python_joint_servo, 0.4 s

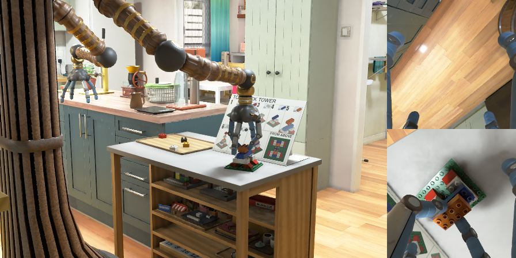R joints 78 53 -96 81 54 -79 -105, 601 -557 91, 0 0 -100, -40 92 0, 25, tips 0 -22 178, 115 0 177, 0 23 178, -116 0 177. L joints -3 47 86 97 -48 -98 1, 454 674 188, 0 0 -100, 0 -100 0, 195, tips 0 110 179, 110 0 179, 0 -110 179, -110 0 179. Torso joints 568. Base. Camera -770 -1884 529, 62 76 -19, 77 -64 0
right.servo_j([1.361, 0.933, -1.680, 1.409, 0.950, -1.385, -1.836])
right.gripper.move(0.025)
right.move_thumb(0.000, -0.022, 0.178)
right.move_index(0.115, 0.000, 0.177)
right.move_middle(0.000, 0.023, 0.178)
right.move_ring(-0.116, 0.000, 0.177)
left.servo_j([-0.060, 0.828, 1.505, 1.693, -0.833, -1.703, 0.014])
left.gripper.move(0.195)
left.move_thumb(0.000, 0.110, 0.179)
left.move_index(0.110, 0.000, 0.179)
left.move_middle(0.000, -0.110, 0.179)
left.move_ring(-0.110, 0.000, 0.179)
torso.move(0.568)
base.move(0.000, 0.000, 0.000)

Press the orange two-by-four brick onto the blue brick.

right.servo_j([1.349, 0.921, -1.682, 1.375, 0.942, -1.362, -1.848])
right.gripper.move(0.010)
right.move_thumb(0.000, -0.003, 0.167)
right.move_middle(0.000, -0.005, 0.161)
left.servo_j([-0.062, 0.828, 1.505, 1.693, -0.834, -1.702, 0.016])
